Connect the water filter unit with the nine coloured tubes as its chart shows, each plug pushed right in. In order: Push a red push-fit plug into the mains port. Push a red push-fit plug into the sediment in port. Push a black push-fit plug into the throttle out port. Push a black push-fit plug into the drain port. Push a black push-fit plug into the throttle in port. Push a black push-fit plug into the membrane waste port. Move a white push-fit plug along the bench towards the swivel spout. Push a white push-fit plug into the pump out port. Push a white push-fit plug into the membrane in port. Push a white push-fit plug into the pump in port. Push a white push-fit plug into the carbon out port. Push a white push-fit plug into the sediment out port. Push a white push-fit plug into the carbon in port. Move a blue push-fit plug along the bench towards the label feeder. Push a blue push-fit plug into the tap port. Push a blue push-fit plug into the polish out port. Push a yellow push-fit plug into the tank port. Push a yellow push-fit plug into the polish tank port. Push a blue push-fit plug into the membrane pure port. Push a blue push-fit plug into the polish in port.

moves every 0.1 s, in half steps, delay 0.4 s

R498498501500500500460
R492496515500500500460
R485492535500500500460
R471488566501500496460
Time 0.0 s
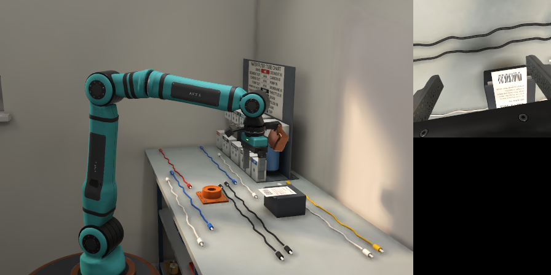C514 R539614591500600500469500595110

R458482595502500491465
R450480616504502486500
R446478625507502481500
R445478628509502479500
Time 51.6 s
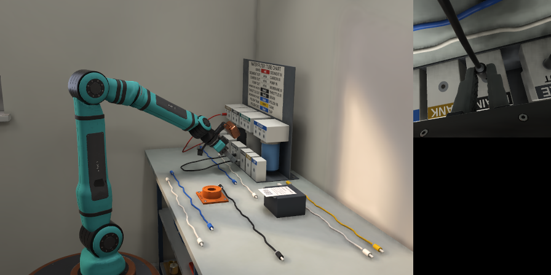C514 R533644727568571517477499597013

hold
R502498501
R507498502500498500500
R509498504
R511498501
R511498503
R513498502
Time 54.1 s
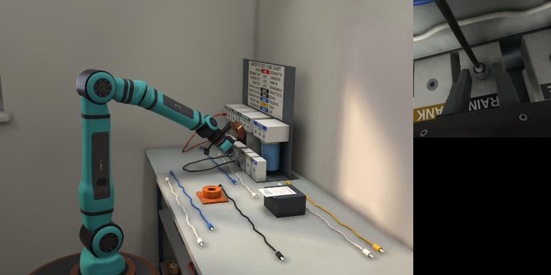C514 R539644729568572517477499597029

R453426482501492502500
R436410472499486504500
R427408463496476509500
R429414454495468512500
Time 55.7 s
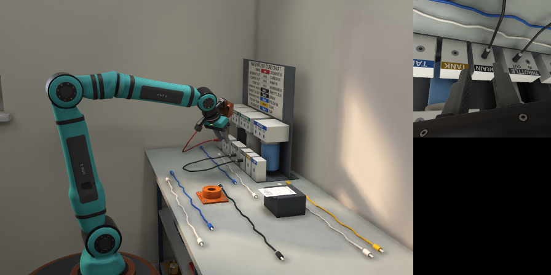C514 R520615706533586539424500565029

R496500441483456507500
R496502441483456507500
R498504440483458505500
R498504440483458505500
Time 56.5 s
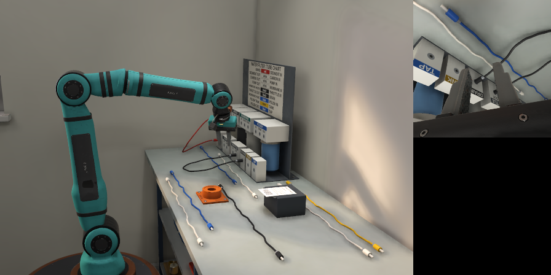C514 R519615687507594533402500519029

R496504441481458499500
R497504438480458497500
R497504438480458495500
R497506438482458495500
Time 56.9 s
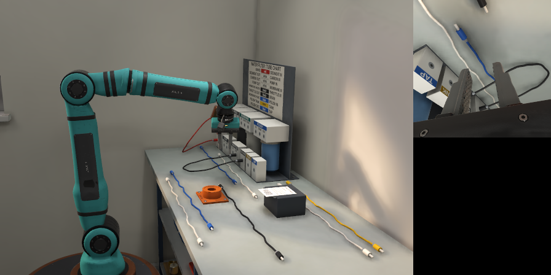C514 R519616677499597524400500493029

R498510442484460496500
R500514448486466496500
R500522463491476496500
R499526475493486498500
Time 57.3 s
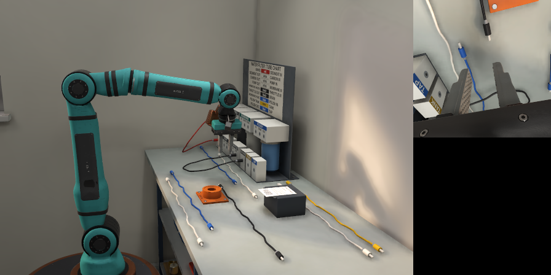C514 R519617667496599514405501469029

R499520488496492499500
R498510494
hold
hold
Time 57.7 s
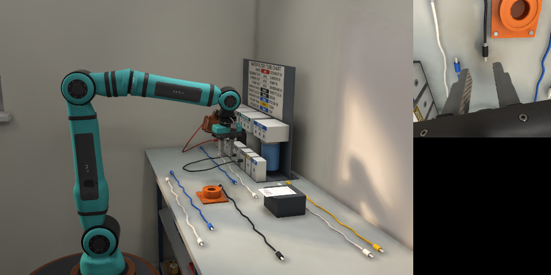C514 R519621660497600507411500454029

hold
R498506501507502504500
R497516503517502508500
R495524505527504513500
R496528507536504517500
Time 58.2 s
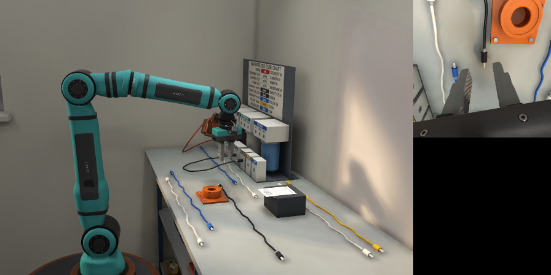C514 R519622659497600506412500452029

R494530508541504520500
R494534510541504521500
R493538510541504521500
R493542512543504519500
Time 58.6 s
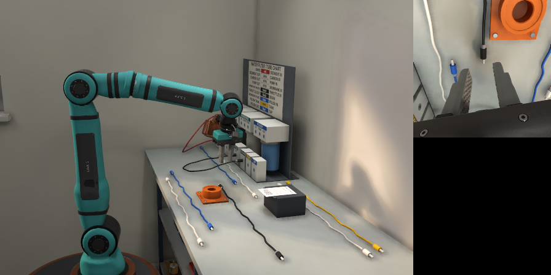C514 R518626660490598519411500454029

R491546513543504519500
R492552515543504519500
R488568518538504518500
R488578522534504515500
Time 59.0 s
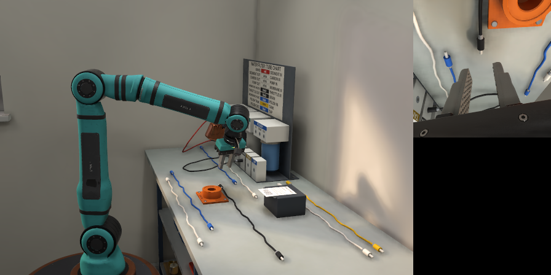C514 R518633662479588542410500456029

R485576521522502510500
R487562520512500505500
R490544515
R493530512
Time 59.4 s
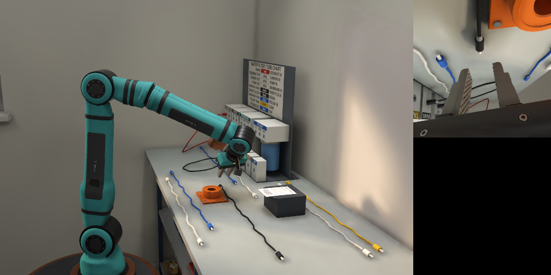C514 R516644665472574561409500458029

R496518507
hold
hold
R498500501
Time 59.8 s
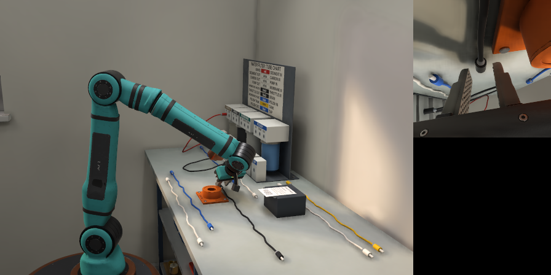C514 R515653667470570565409500458029

R498498501500500500471
hold
R498498501
hold
hold
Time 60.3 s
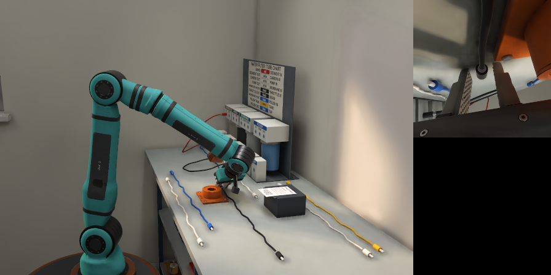C514 R515654668470570565409500458029

hold
R495474504500502500500
R491450511500506500500
R476422532500516500500
R459408553500528500500
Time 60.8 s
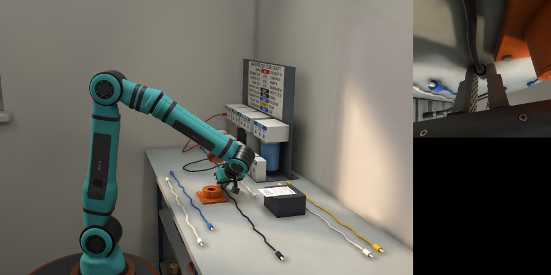C514 R515654668470570565409500458013

R444410574502538499500
R435424587501544498500
R433440594501548498500
R431450594502550499500
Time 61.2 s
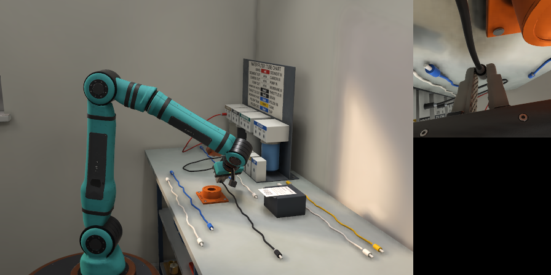C514 R512644672475570567406499465013

R433456594502550499500
R435460591504550499500
R435464591504550499500
R436466589501550498500
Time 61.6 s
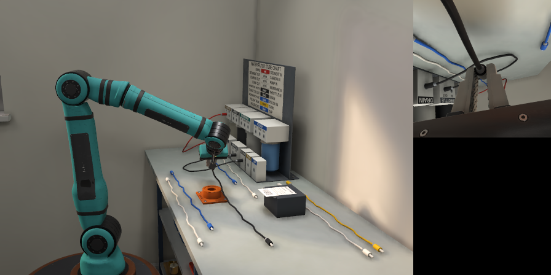C514 R501633687494570571400500491013

R441470583501548498500
R445474578501546498500
R452480574504542499500
R456484571504540499500
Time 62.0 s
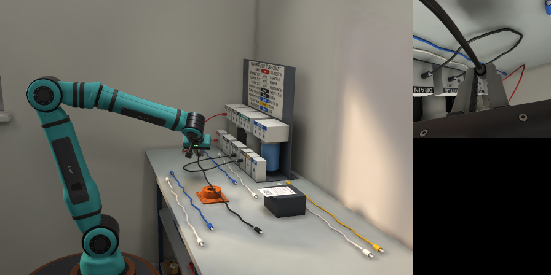C514 R490627702514570570402500520013

R459486568502538499500
R462486563501534498500
R465488560501532498500
R467490559501530498500
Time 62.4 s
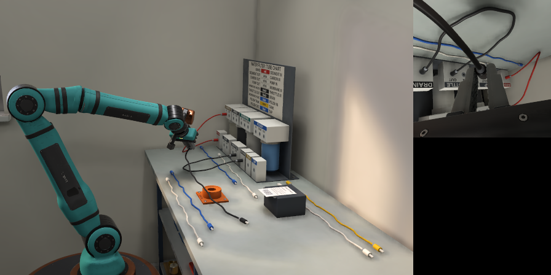C514 R481624715532570564410500544013

R469492559502530499500
R471492560502532499500
R473494560502532499500
R476496563502534499500
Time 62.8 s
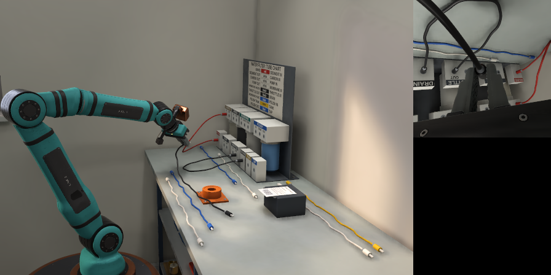C514 R475622725545570556421501561013

R479500571502538499500
R485502577502542499500
R498508588502546499500
R520514592501546498500
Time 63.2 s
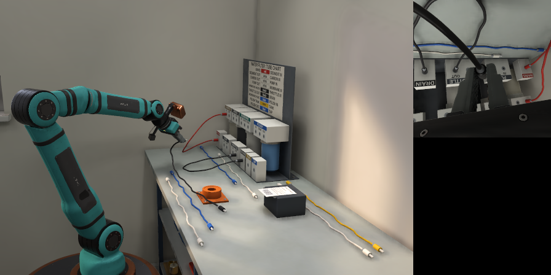C514 R471622735554569547434501575013

R554526589501542498500
R586538575501536498500
R609546554500526500500
R621550532500518500500
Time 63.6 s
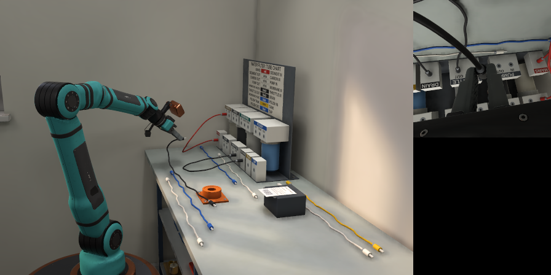C514 R470623749565569533455500589013

R629552513502512499500
R631554500501508498500
R633554493
R626550491
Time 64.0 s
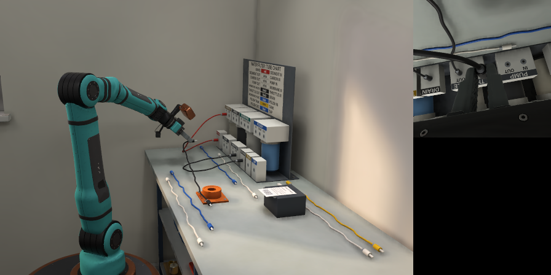C514 R486630760569569521471500596013

R615540494500502500500
R595528498
R569516501
R544508502
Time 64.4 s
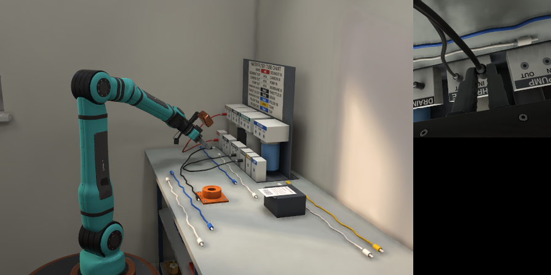C514 R509640761570569519474500597013

R523500500
R510498497
hold
hold
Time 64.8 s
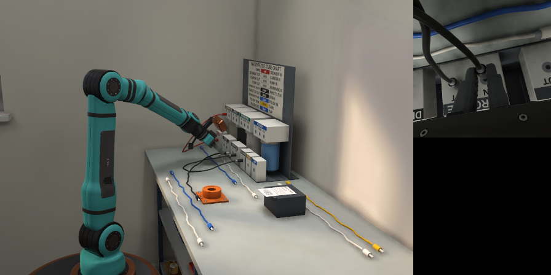C514 R522644762570569518475500597013

hold
hold
hold
hold
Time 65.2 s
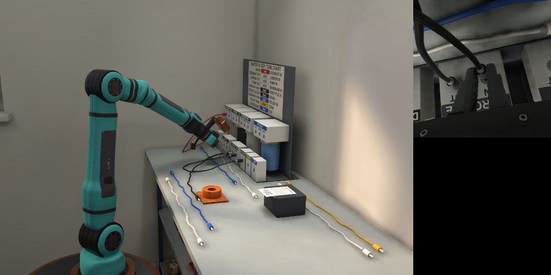C514 R523645762570569518475500597013

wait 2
R501494498
R506492498
R508492500
R511496501
R513496502
R515496502
R515496502
R517496501
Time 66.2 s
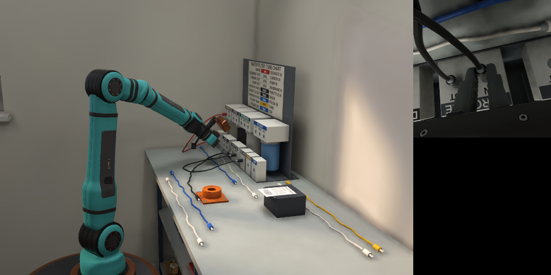C514 R524644762570569518475500597013

R520496503
R521496502
R520496503
R520496503
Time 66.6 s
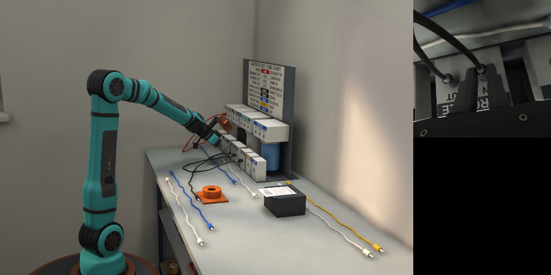C514 R527644762570569518475500597013

hold
hold
R506498498
R501498498501500498516
